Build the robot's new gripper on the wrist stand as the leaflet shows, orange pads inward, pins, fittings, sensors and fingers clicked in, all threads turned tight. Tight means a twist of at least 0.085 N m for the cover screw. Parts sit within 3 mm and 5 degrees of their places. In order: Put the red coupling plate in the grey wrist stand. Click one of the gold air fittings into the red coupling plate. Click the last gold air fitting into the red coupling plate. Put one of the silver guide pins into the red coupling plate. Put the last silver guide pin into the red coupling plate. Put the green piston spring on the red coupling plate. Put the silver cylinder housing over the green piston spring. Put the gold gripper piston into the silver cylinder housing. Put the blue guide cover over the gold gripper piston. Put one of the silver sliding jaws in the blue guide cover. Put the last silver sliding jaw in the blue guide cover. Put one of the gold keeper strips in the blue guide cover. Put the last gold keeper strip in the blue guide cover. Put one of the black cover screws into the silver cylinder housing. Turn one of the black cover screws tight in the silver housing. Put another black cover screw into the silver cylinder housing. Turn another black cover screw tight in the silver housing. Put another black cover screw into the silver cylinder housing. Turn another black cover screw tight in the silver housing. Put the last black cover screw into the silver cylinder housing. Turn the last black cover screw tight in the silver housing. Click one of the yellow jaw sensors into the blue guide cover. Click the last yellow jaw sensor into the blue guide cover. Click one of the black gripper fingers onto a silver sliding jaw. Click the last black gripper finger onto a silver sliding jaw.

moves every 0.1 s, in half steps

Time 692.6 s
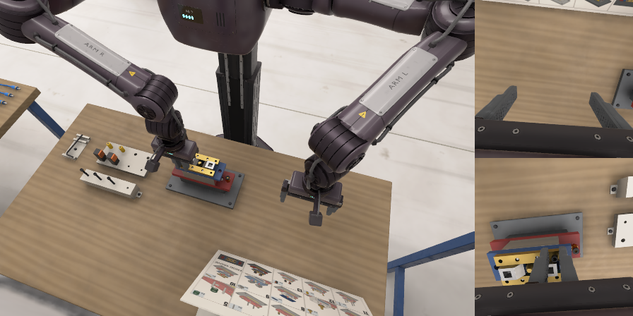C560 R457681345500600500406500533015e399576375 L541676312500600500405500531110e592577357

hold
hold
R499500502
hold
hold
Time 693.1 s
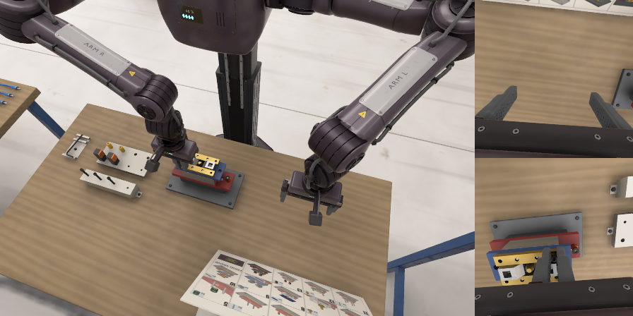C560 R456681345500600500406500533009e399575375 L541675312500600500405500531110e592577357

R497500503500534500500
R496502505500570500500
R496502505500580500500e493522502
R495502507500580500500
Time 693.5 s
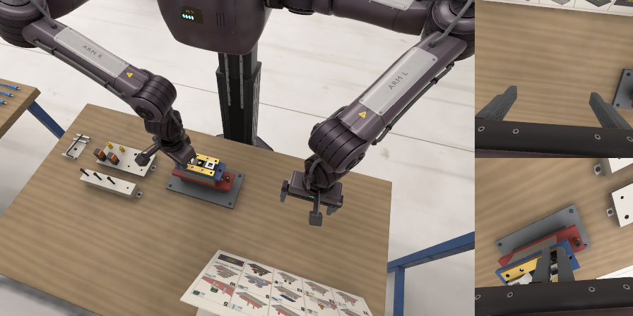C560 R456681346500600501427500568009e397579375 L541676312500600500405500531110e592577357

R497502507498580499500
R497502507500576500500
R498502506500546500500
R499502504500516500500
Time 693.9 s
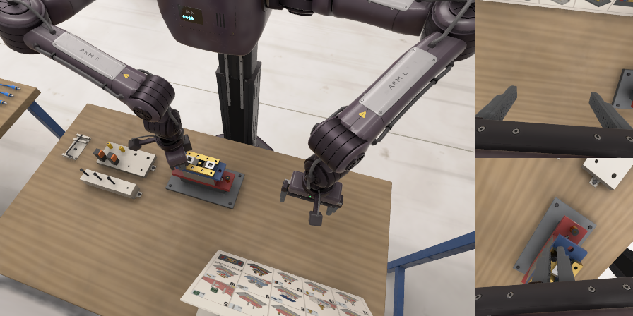C560 R455681346500600500469500595009e394583376 L541676312500600500405500531110e592577357

hold
hold
R499500504500500500510
R499500502500492500506
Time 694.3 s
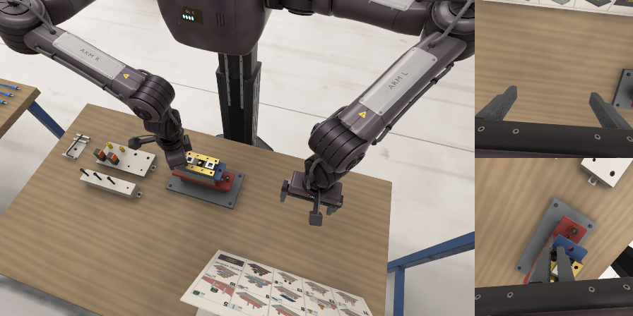C560 R455681346500600500470500595009e394583376 L541676312500600500405500531110e592577357

R500500500500454500500e513486494
R503500499500414500500
R503500499500396500500
R503498499500392500500e517468494
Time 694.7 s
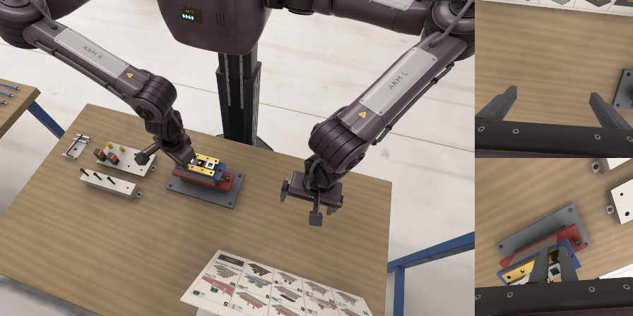C560 R456681346500600500418500557015e397579375 L541676312500600500405500531110e592577357

R504498500500392500500
R504498501500400500485
R501498503500440500500
R501498503498480499500
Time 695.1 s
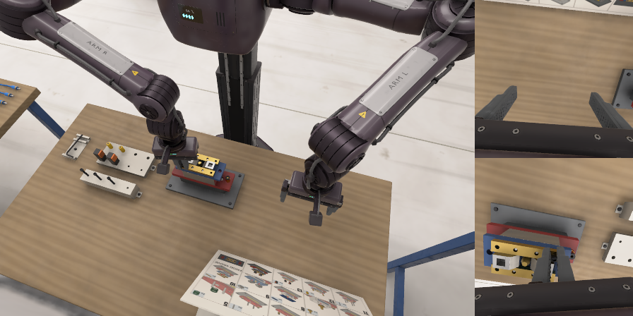C560 R457681345499600500400499503009e400573374 L541676312500600500405500531110e592577357

hold
R499498502500508500500
R497498503500546500500
R494498504500588500500e486522503
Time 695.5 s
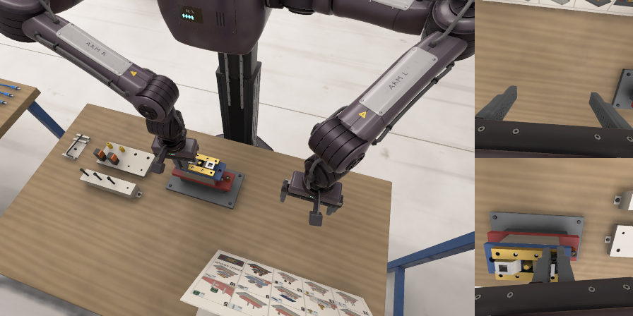C560 R457681345500600500404500527009e399575374 L541676312500600500405500531110e592577357

R494498504500604500500
R495498507498606499500
R495498507498608499500
R497498507500600500510e490520503
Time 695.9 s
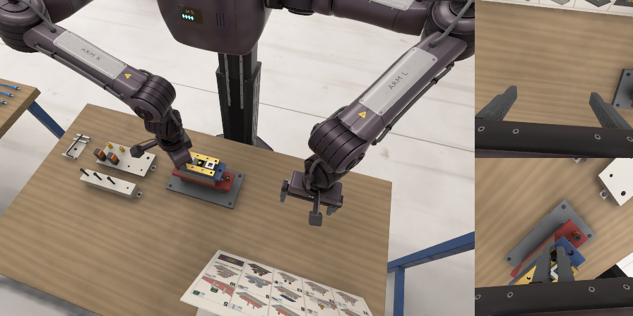C560 R456681346500600500445500584009e395581376 L541676312500600500405500531110e592577357

R498498506500560500506e500510500
R499498504500520500500
hold
hold
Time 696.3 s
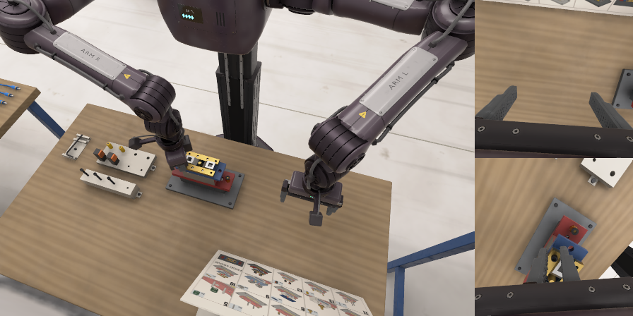C560 R456681346500600500470500595015e395583376 L541676312500600500405500531110e592577357

hold
R499498504500492500500
R499498502500454500500
R503498499500414500500
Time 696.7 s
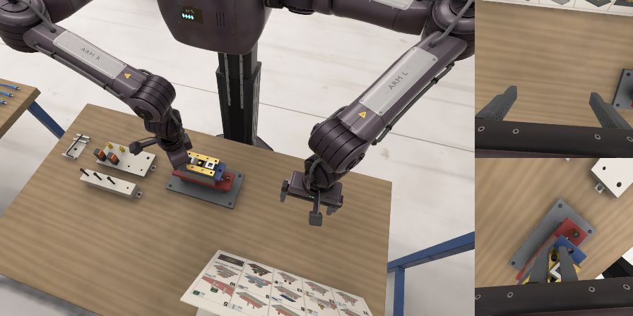C560 R456681346500600500448500585015e395582376 L541676312500600500405500531110e592577357

R503500499500396500500
R503500499500392500500e520470493
R504498500500392500500
R504498501500400500485
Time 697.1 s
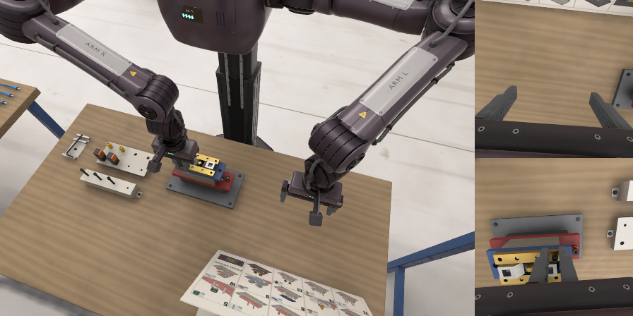C560 R457681345500600500402500520015e399575374 L541676312500600500405500531110e592576357

R501498503500440500500
R499498502500480500500
hold
hold
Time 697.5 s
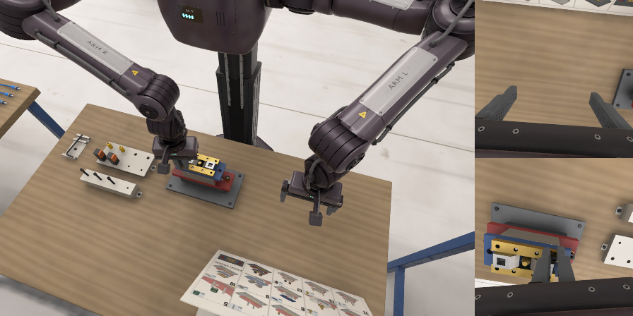C560 R457681345499600500400499502009e400573374 L541676312500600500405500531110e592576357

hold
R499500504501508498500
R496500505501546498500
R496500505500586500500e488522502
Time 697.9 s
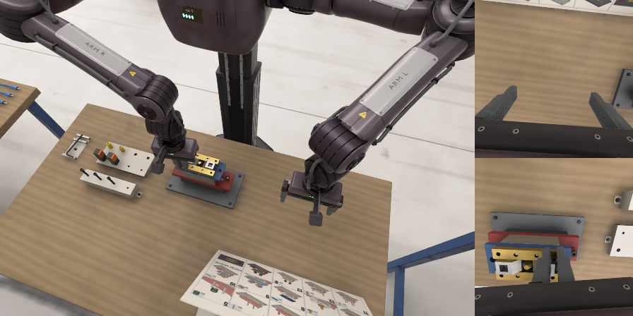C560 R456681345500600500404500527009e399575375 L541676312500600500405500531110e592576357

R495500507500604500500
R495500507498608499500
R496500509500608500500
R497500507500600500510e490522503
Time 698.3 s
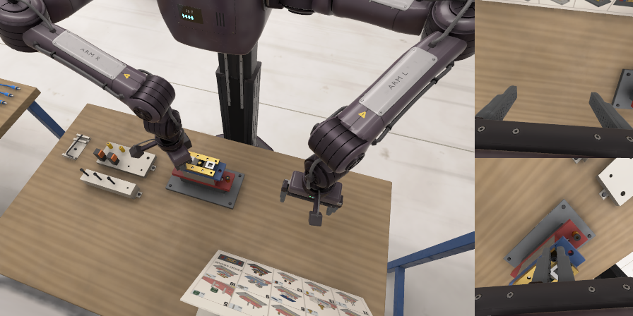C560 R455681346500600500454500589009e395581376 L541676312500600500405500531110e592577357

R500498506500560500506e497510501 Le499504497
R500498504500520500500
hold
hold
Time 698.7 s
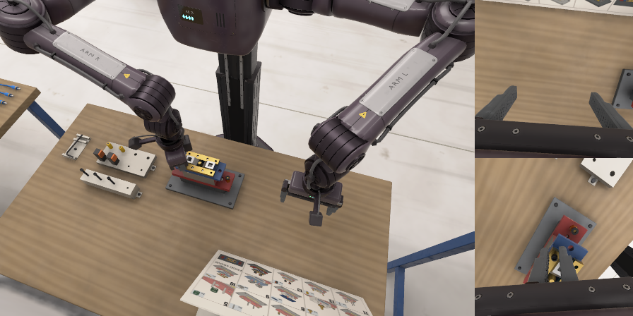C560 R456681346500600500470500595015e395583376 L541676312500600500405500531110e593577357

R499500504
R497500503500492500500
R498500499500454500500
R501498498500414500500
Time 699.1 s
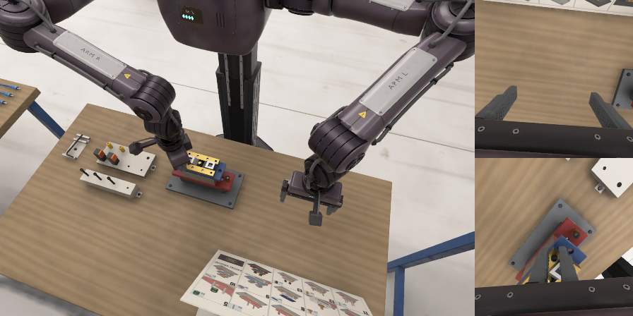C560 R456681346500600500447500585015e395582376 L541676312500600500405500531110e592577357

R503498499500396500500
R504498500500394500500e520468493
R504498500500394500500
R504498501500400500485
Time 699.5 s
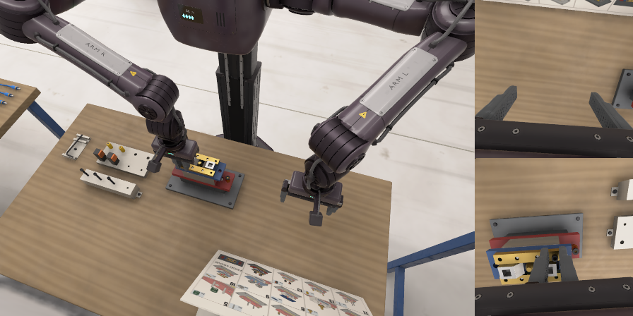C560 R457681345499600500402499520015e399575374 L541676312500600500405500531110e592577357

R501498503500438500500
R499498502
hold
hold
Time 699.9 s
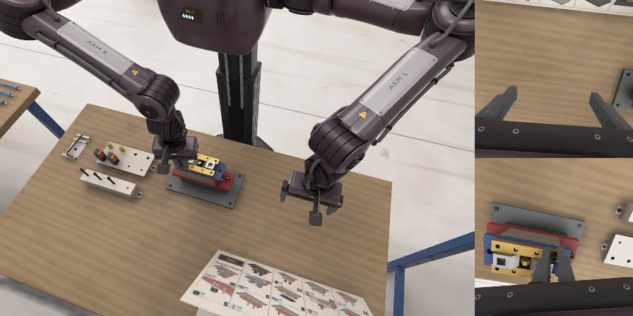C560 R457681345499600500400499503009e400573374 L541676312500600500405500531110e592577357

hold
R499500504500508500500
R497500503498546499500
R496500505498586499500e486522503
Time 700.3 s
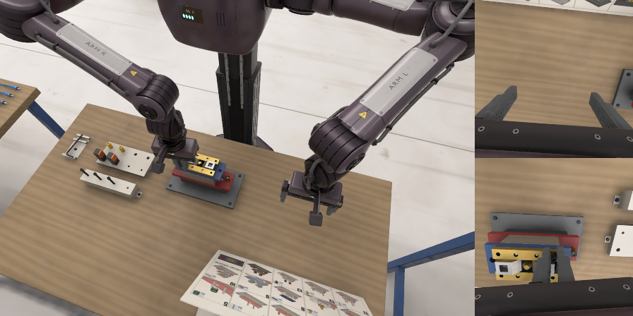C560 R456681345499600500404499527009e399575374 L541676312500600500405500531110e592577357

R495500507500604500500
R495500507501606498500
R497500507498606499500
R497500507500600500510e488524504
